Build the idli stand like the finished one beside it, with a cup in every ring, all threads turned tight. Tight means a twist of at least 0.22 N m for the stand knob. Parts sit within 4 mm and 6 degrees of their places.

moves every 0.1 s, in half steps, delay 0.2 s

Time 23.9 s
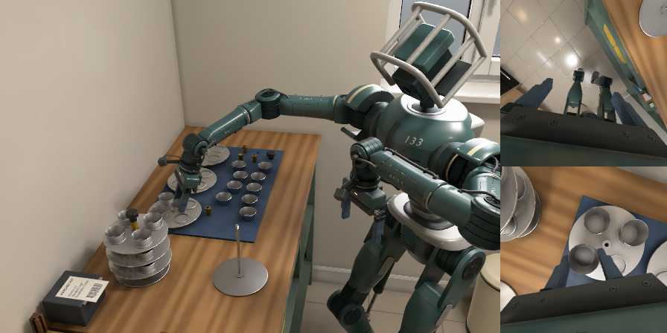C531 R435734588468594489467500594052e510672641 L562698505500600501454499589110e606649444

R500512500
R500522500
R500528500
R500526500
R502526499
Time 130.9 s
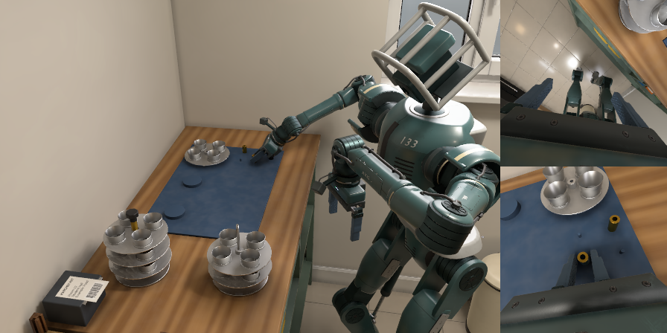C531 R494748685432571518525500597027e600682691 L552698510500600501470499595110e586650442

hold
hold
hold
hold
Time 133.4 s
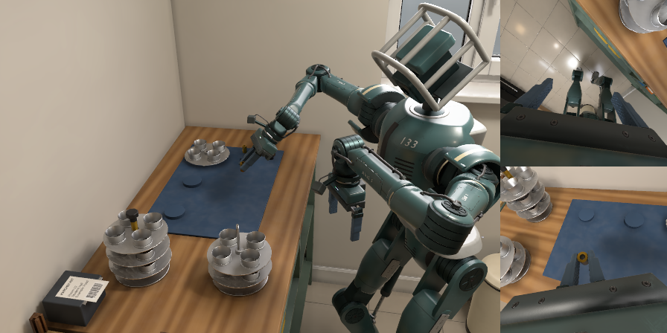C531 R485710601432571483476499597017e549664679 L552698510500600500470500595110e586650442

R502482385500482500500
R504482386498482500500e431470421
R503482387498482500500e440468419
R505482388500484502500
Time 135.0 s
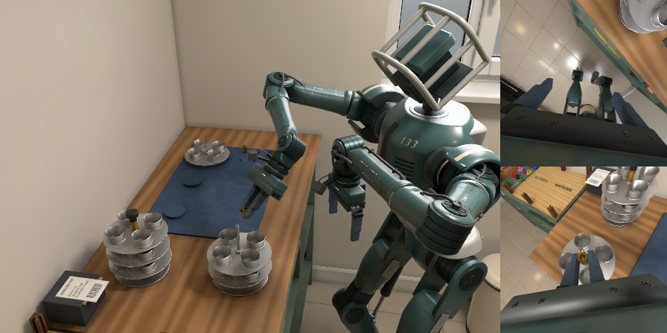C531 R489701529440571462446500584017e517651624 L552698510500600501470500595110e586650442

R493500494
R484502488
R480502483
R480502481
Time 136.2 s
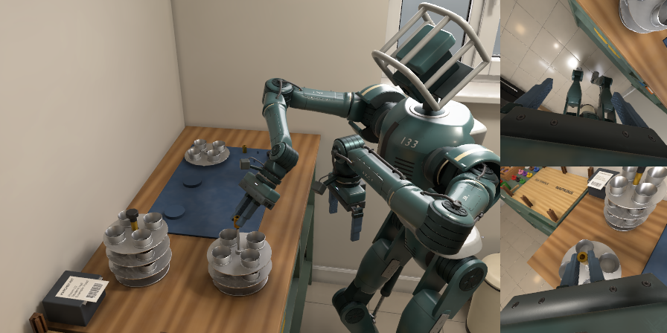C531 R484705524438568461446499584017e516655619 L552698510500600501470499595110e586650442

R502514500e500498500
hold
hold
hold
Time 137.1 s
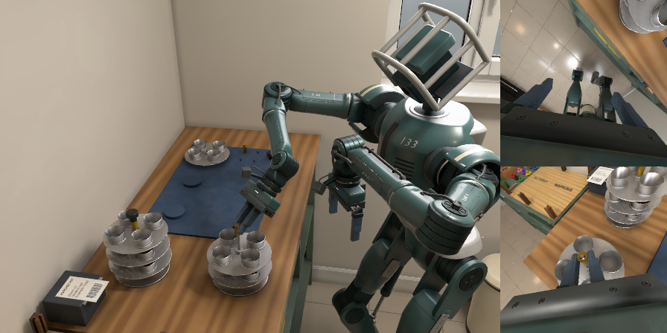C531 R483712524439569461446500584017e515658619 L552698510500600501470499595110e586650442

R502552500
R502542500
R500528500500500500510e499510496
R500512500
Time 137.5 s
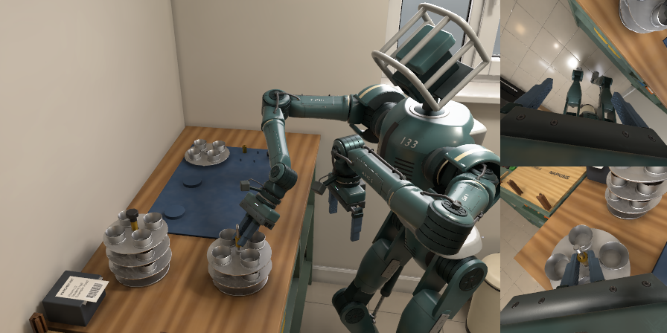C531 R483723524440571462446500584017e515665617 L552698510500600501470500595110e586650442

hold
R500500500
R501498502
R511488507
R519474513
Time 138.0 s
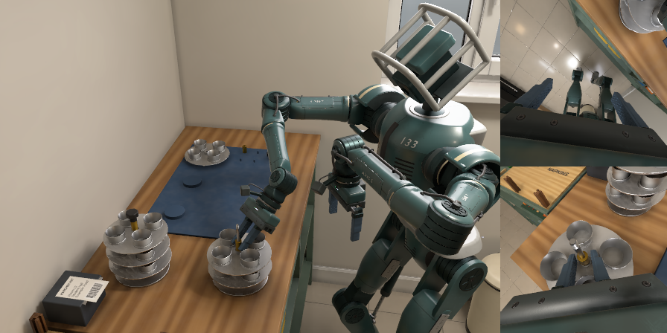C531 R483725524441571462446500584027e515665617 L552698510500600501470500595110e586650442

R529464517
R532462522
R524468537500506500500
R511480554500512500500e507484537
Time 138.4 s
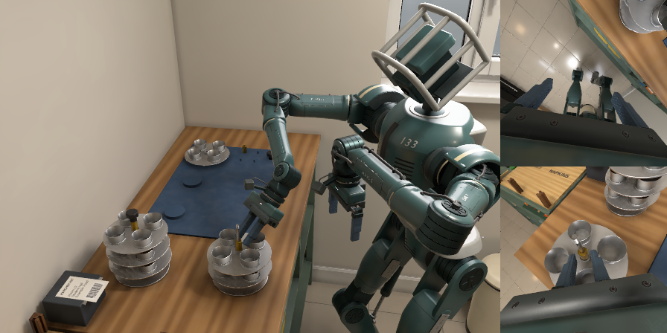C531 R488720527440571462446500584027e515661621 L552698510500600501470499595110e586650442

R497488580500520500500e511486554
R486494598500524498500e516492568
R481500611500528498500e521498573
R478504614502530500500
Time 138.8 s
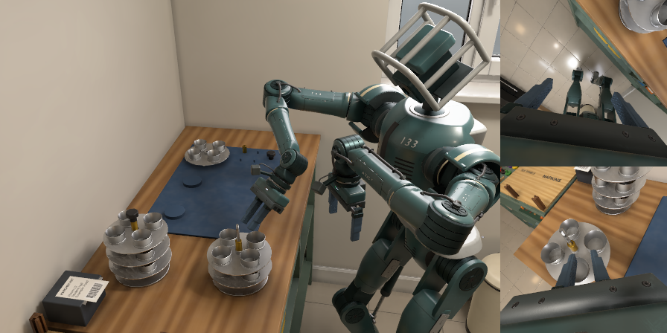C531 R490716538438571467453500588027e516659628 L552698510500600501470499595110e586650442

R476506614502530500500
R476508614500530498500
R474510613500530498500e536504571
R473510615500530500500e539504565
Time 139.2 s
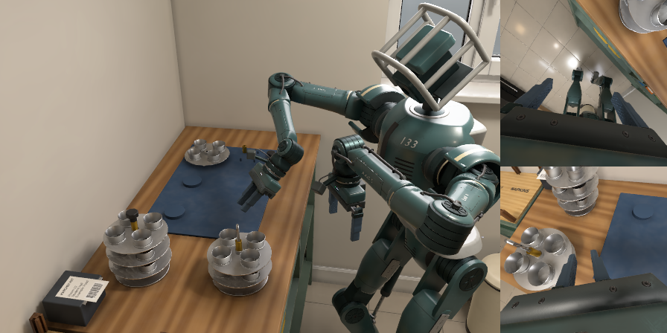C531 R484716564432571483475500597027e523660649 L552698510500600501470499595110e586650442

R472508613502530500500e539508559
R474510613502530499500e541512558
R472512613500530498500e544512556
R472512611500530500500e542512548
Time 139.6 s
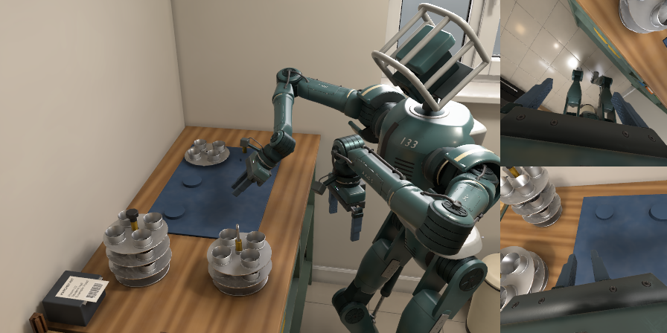C531 R479718585430571495494500600027e529661659 L552698510500600501470499595110e586650442

R472512613500530500500e541512541
R472512613500530500500e538512536
R472512613500532500500
R472514611502530500500
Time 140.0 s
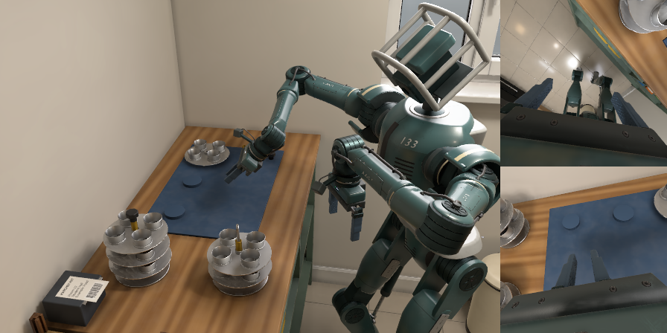C531 R473720608431572511515500599027e538664670 L552699510500600501470499595110e586650442

R472516611502530499500
R470514610500530500500
R471514608500530500500
R470514610500530500500
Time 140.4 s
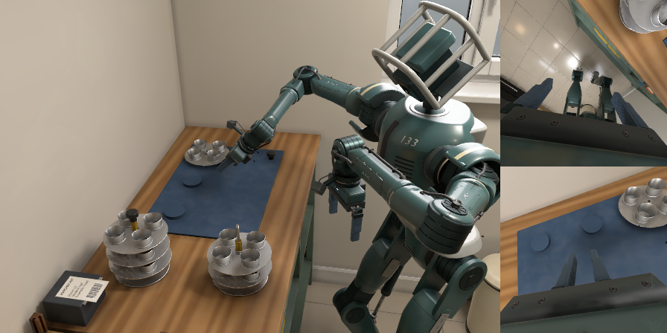C531 R465724634437572527539499592027e546667677 L552699510500600501470499595110e586649442

R470514610500530500500
R472516611500530500500
R472516611500530500500e495498497 Le502500500
R471518606500528500500
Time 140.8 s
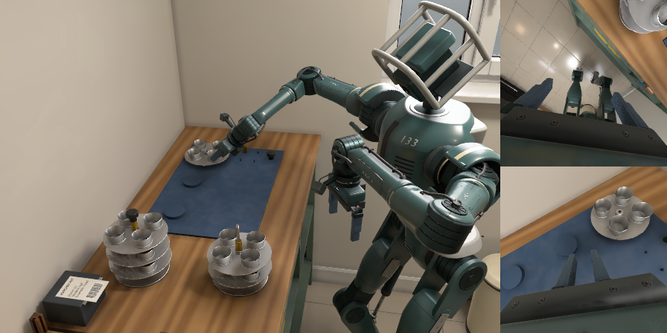C531 R460726654443573538556500583027e548668679 L552698510500600501470499595110e586649442

R471516608502530500500
R472520604502528499500
R474520597500526500500
R477520583500522500500
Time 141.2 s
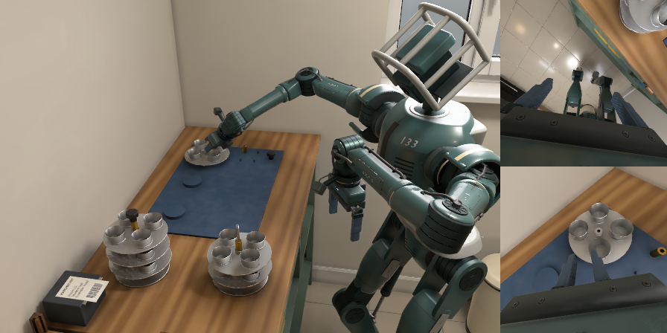C531 R453730677453573550572500569027e546668677 L552698510500600501470499595110e586649442

R483518560500516500500
R488516538500512500500
R496510517
hold
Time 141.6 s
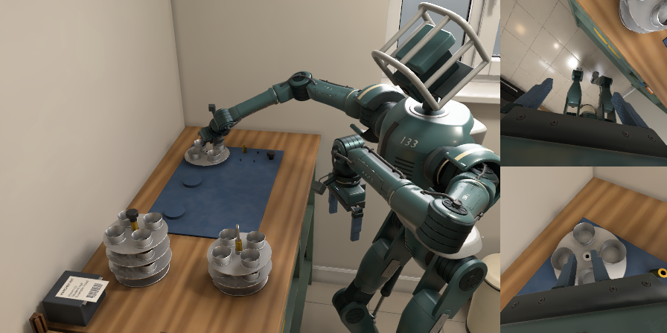C531 R448734695462573556583500556027e540670672 L552698510500600501470499595110e586649442

hold
R500500500
R500504502
R500516502
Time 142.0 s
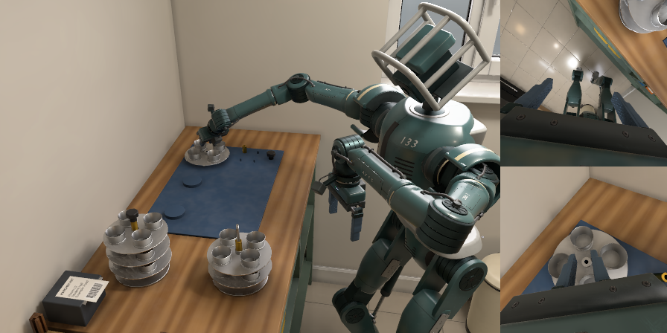C531 R448736697463573557584500554027e539671671 L552698510500600501470499595110e586649442

R500528502
R500534502e490504489
R500534500
R500530500
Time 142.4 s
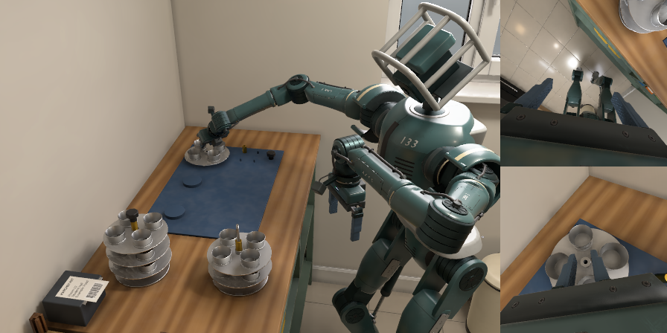C531 R448739698463573557584500554027e538672670 L552698510500600501470499595110e586649442

R502526500
R500514500
hold
hold
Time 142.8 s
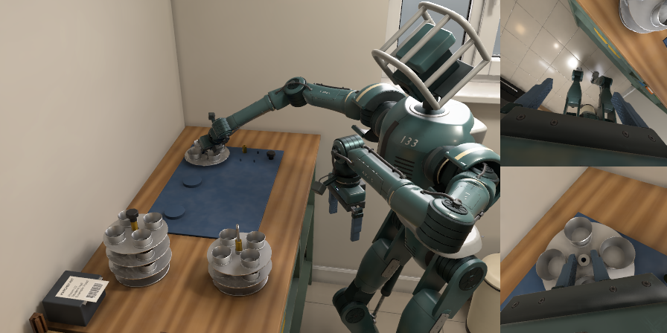C531 R448746698463573557584500554027e536674668 L552699510500600501470500595110e586649442

R500500500500500500473
hold
hold
hold
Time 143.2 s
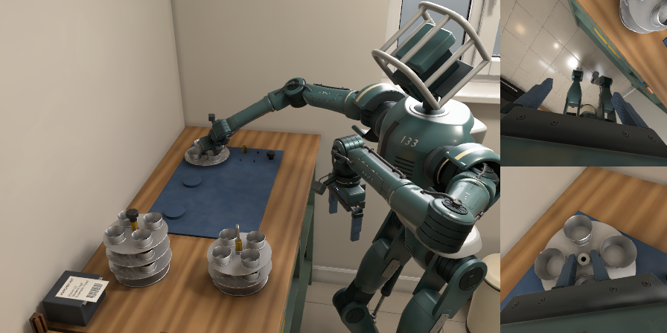C531 R447746698463573557584500554022e536674668 L552698510500600501470499595110e586649442

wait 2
R500484500
R500464500
R500438494501498502500
R502422484501494502500
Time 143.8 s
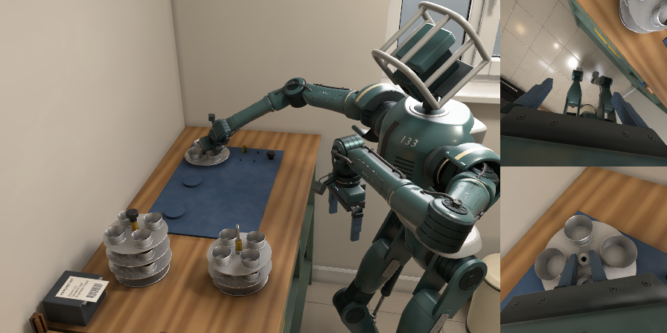C531 R448745698464573557584499554022e536674668 L552699510500600501470500595110e586649442

R507414463500486500500
R511418441500478500500
R512428419500470500500
R515438405500464500500
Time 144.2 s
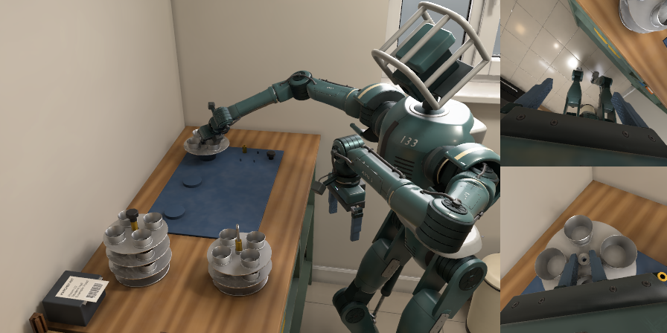C531 R448731694460573556581500558022e542669674 L552698510500600501470500595110e586649442

R518448395500462500500
R518458393498462500500
R517464391498460500500
R519468391500460500500
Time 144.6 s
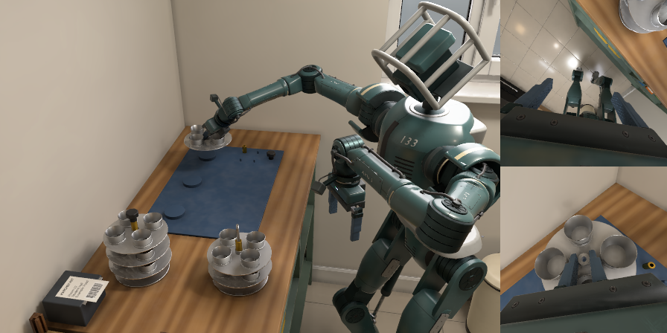C531 R453716673447573543562500578022e551666680 L552698510500600501470500595110e586649442

R520472386500460500500
R521474384500462500500e497490495
R521478384500462500500e488486491
R521478384500464500500
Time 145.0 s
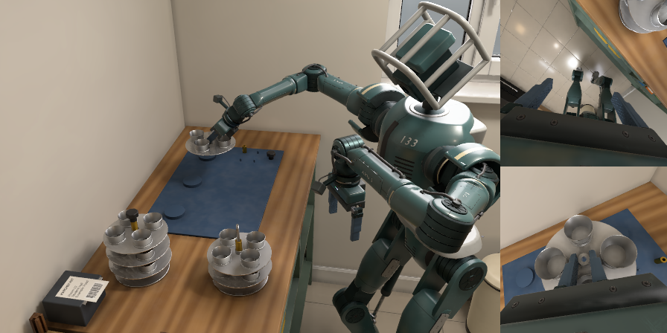C531 R456711653438573528541500591022e552666681 L552698510500600501470500595110e586649442

R522482386499464498500
R522484386498464500500
R521484384498466500500
R522486386500468500500e466480473
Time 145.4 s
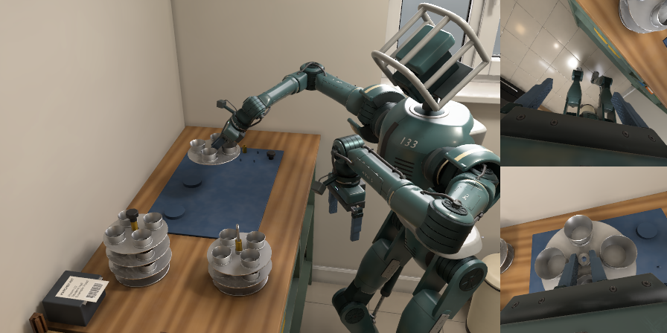C531 R462706626433573509512499599022e548663678 L552698510500600501470500595110e586649442

R522486386500468500500e461476466
R522488386500468500500e460482463
R523490384500470500500e455484456
R522492388500472500500e456480452
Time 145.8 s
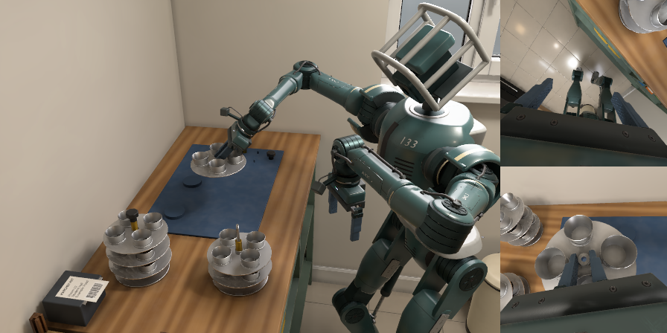C531 R467703602433573493488499599022e539659671 L552698510500600501470500595110e586649442

R522490386498472501500e456478444
R522490386498474501500
R524494388500478500500
R524496388500478500500
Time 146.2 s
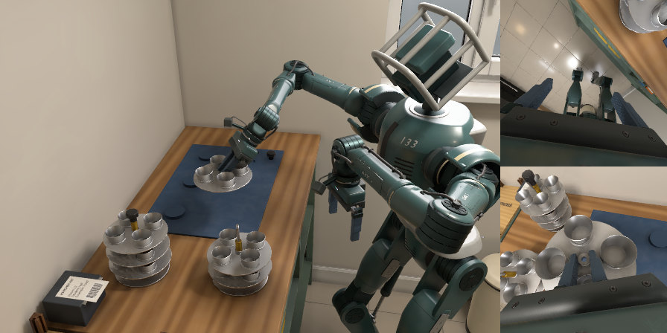C531 R472702578435573479468500595022e530655659 L552699510500600501470500595110e586649442

R522494388500480500500e461484424
R522496388500482500500e463484417
R522494386500484502500e467488411
R523498390498488501500e472494413
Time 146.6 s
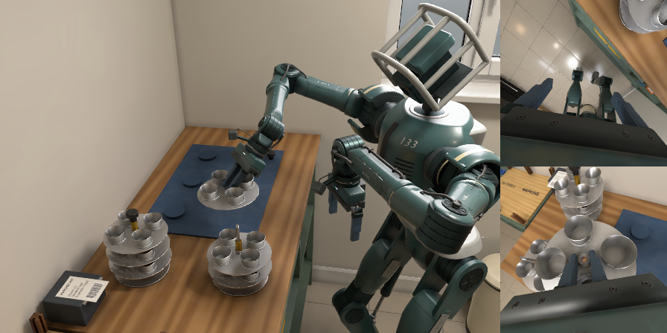C531 R477701555440574470454499589022e522652643 L552698510500600500470500595110e586649442

R520498402498492501500e480494417
R517500414500494500500e486494424
R515498434500496500500
R509498455
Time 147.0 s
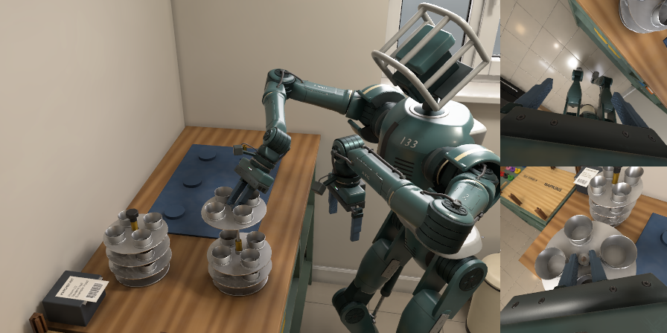C531 R482701533442573464448500585022e517651625 L552698510500600501470500595110e586649442

R505496479
R501498494
hold
hold
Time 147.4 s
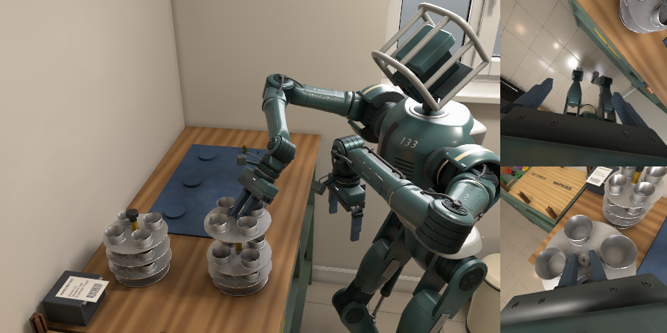C531 R484702524443574464447500584022e517651619 L552699510500600501470500595110e586649442

R500502498
R499506496
R499510496
R500512498500500502500
R504514501496500507500
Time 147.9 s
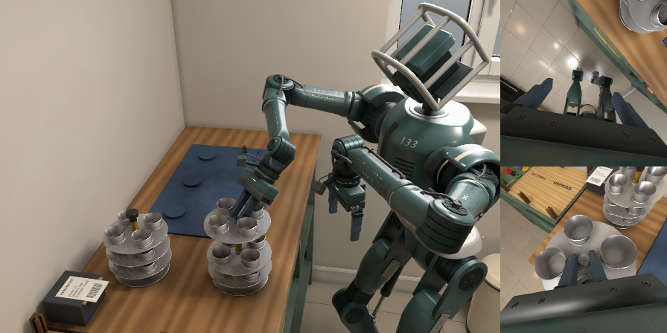C531 R483702524443574464447500584022e517652618 L552698510500600501470499595110e586649442

R505516503493498513500
R505518503493500511500
R504518501497500503500
R504514501
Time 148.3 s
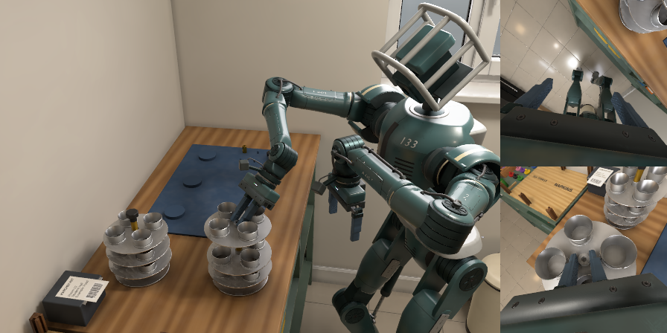C531 R484706524439569461446499584022e516655619 L552698510500600501470499595110e586649442

hold
hold
hold
R502510500503500495500
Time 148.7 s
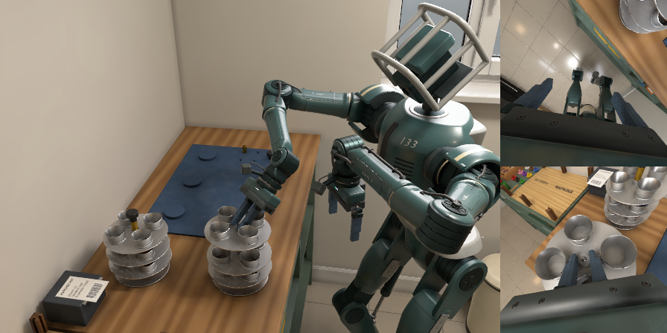C531 R484708524438568461446500584022e516656619 L552699510500600501470499595110e586649442

R502522500506500491500
R500532500506500491500e499504489
R500532500504500493500
R500528500
R500522500500500500510
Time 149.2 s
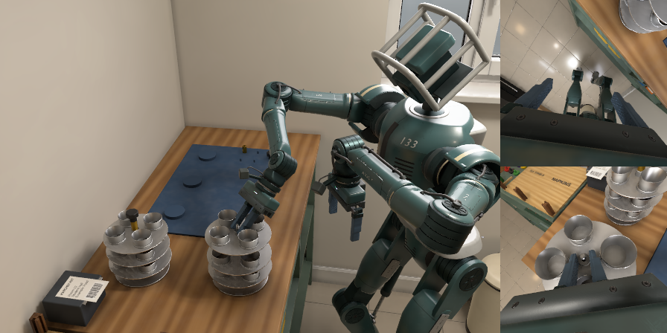C531 R484714524442573463446500584022e515657617 L552698510500600501470500595110e586649442

R500512500500500500505
R502504500500500500500
hold
R501500502
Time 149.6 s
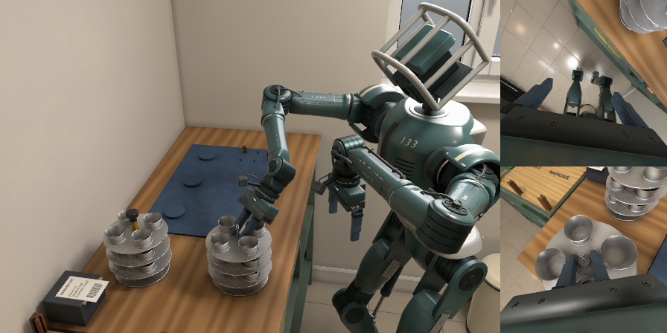C531 R483717524443573464446500584027e515659617 L552698510500600501470499595110e586649442

R511486507
R521472514
R529462517
R529460524
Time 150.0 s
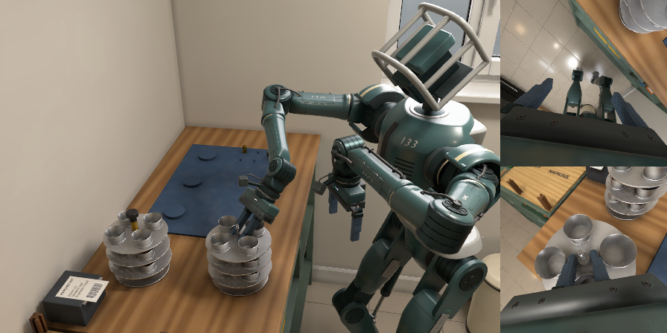C531 R484717524443573464446500584027e515659617 L552699510500600501470499595110e586649442

R521468540500504500500e509474537
R512478559500508500500
R502490583500512500500
R495496602500514500500
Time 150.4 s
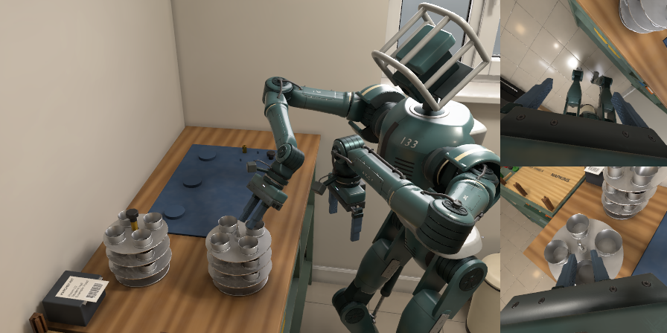C531 R490709532442573465448500585027e517653626 L552699510500600501470499595110e586649442

R490500613500516500500e530502596
R489504617500516500500e537504598
R489506617500516500500e544512596
R491510617500516500500e552518597
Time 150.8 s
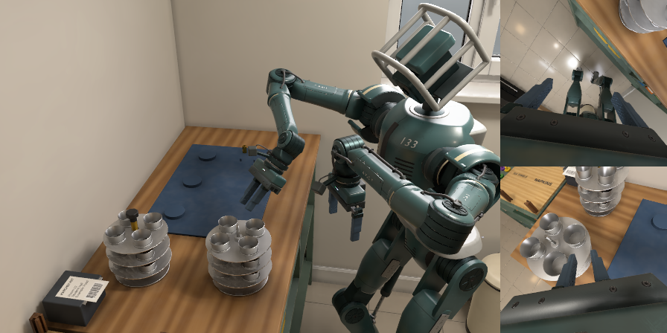C531 R489708550439573470455500590027e521654641 L552698510500600501470499595110e586649442

R492512615500516500500e558520591
R491512617500518500500
R492514615500518500500
R493516618502518500500
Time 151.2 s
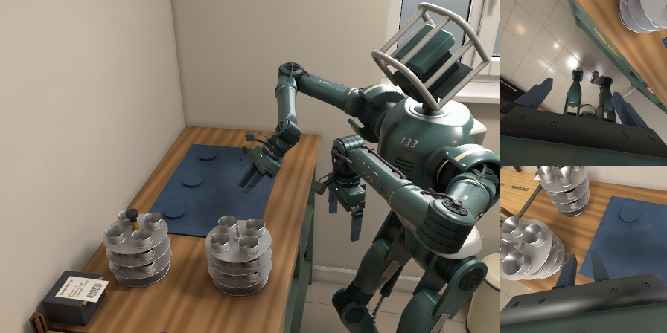C531 R487709575435572476466500594027e531657661 L552698510500600501470499595110e586649442

R494516616502516500500
R494516616502516500500
R496518616500518500500
R496520616500518500500
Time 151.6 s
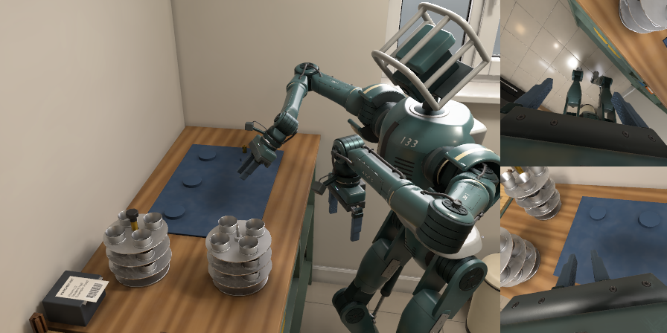C531 R485712599433572485478500598027e547664678 L552699510500600501470499595110e586649442

R496520616500518500500
R496520614502516500500e586530526
R498522615502516500500
R501522614500518502500
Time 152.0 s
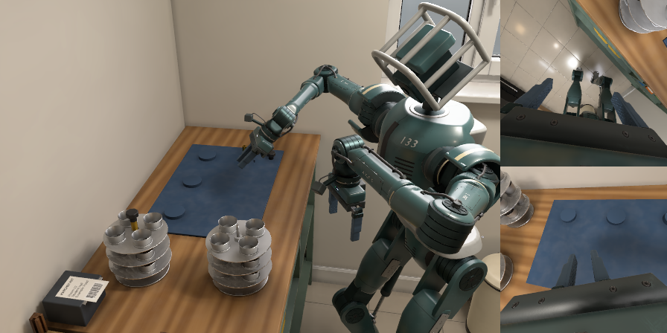C531 R483716623431572493490500600027e565670688 L552698510500600501470499595110e586649442

R500524615500518502500
R502526616500518500500
R502526616502518500500e551518502
R502526614502516500500
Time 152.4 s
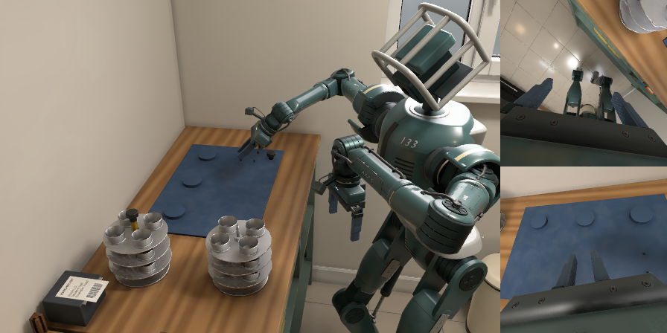C531 R482722651430571503504500600027e584676692 L552698510500600501470499595110e586649442

R504528614500516500500
R507530613500518500500
R506532615502518500500e523504500
R507534611502516500500e519510499
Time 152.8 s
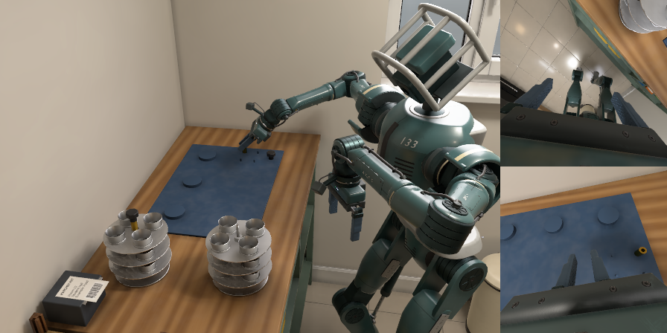C531 R483727671431571510514500599027e591678692 L552698510500600501470499595110e586649442

R509534603500514502500
R509532589500514502500
R507528564502510500500
R504522540502506500500
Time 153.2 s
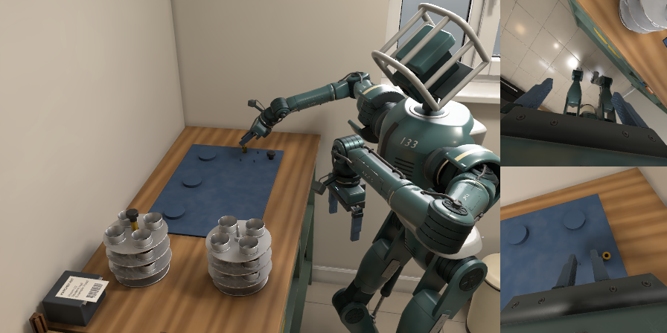C531 R484734695432571518526500597027e595679692 L552698510500600501470499595110e586649442

R503512519500504500500
hold
R500500500
hold
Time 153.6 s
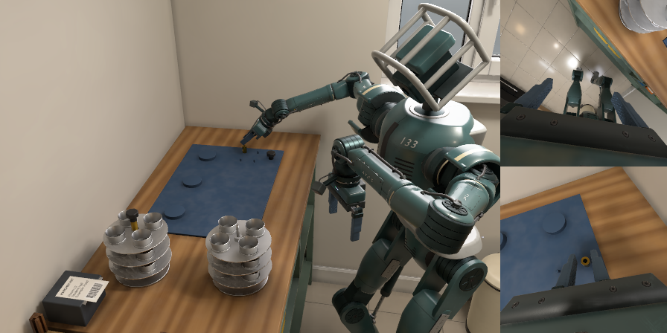C531 R485738705433571522531500595027e594679692 L552698510500600501470499595110e586649442

hold
hold
R498512500
R496526499
R496534499
